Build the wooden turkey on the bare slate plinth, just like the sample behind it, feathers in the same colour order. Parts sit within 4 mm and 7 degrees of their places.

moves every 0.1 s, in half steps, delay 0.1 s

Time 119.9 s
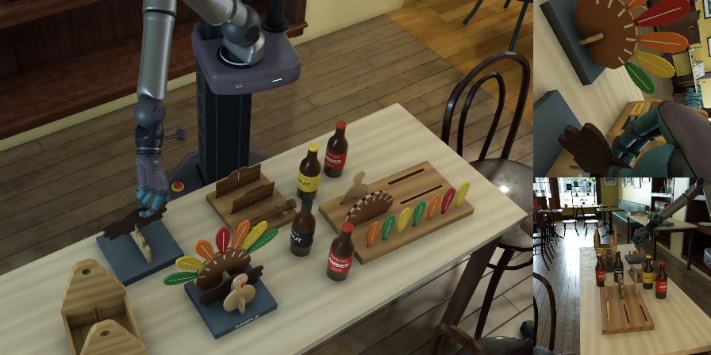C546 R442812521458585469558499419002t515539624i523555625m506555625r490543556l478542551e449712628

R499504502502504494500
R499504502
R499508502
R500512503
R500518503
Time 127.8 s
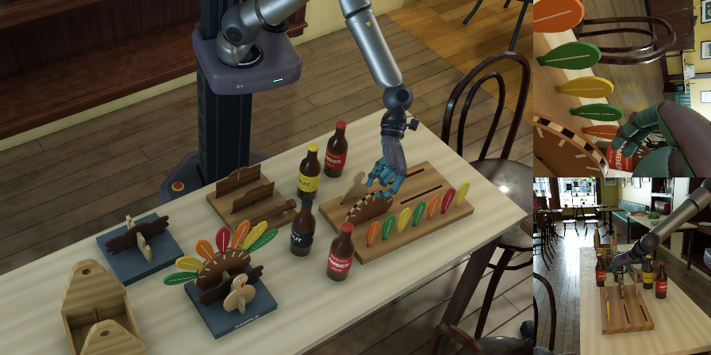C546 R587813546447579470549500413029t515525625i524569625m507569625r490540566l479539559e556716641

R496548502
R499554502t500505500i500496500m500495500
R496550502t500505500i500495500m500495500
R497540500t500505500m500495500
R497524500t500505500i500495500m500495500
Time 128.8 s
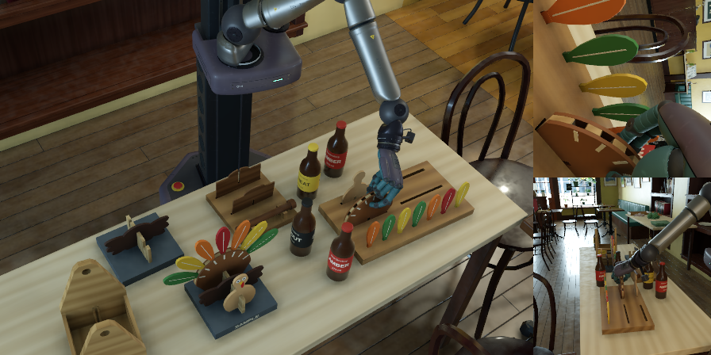C546 R586824546447579470549500413011t515534624i524560625m506560626r490540565l479539559e562723641

R497484500i499493497m500492496r500500497l501500497
R497470500i499492497m500491496r500500497
R497462500t502515495r500500497l501501498
R496462502r500500497l500500498
R496472502r500500497l500500498
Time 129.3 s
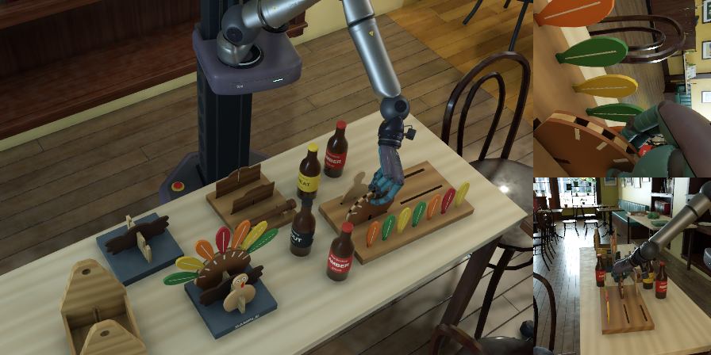C546 R586820546447579470550500413010t515535624i524560625m507560626r490540561l479540555e560720641

R499482502
Rr500501497l500501498
hold
R497496500
Rm499491496r499501499l500501499
R496494502
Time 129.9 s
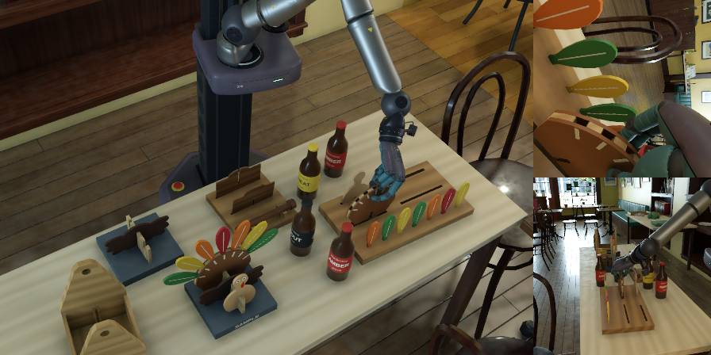C546 R587818546447579470549500413010t515535624i524560625m507560626r490541557l479541552e559719641

R490474503
R482448503r500501499
R459420503504502501500
R433404503510504500500
R406402499517508501500
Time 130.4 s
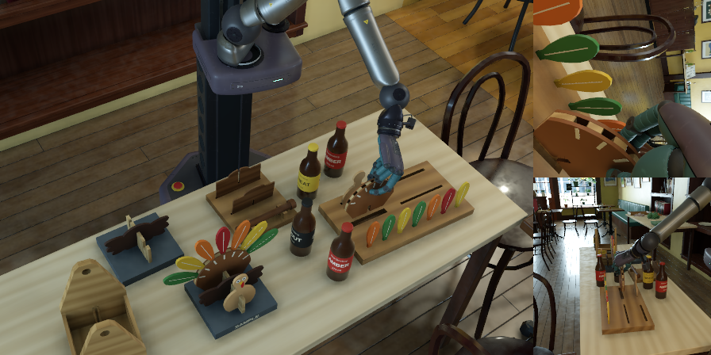C546 R582808547446579472549502413010t515535624i524560625m507560626r490542556l478542551e552712642

R390408497520508501500
R378418490524510501500
R372426485526508500500
R365436480524508499500
R361444476521506499500
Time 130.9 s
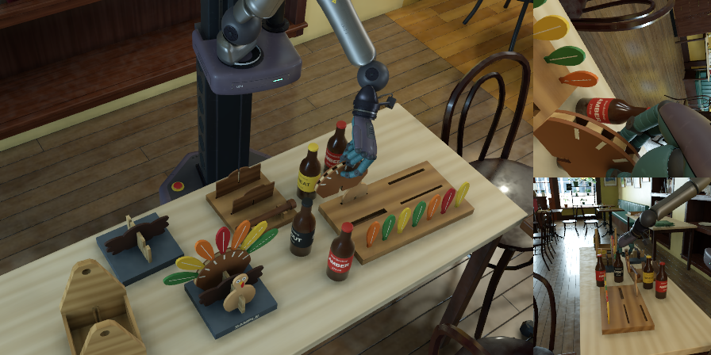C546 R559793545445582487544515411010t515535624i524560625m507560626r490542556l478542551e532699639

R359452475515504497500
R359458472510500497500
R356464470505498497500
R355470467501496498500
R354476466500496497500
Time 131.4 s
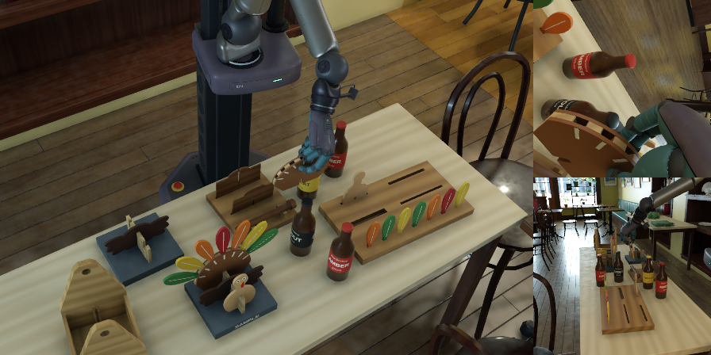C546 R531785539446584493544521412010t515535624i524560625m507560626r490542556l478542551e517694639

R355482464497496498500
R355486461497496498500
R355490461497494498500
R356496460497494498500
R356500457495494496500
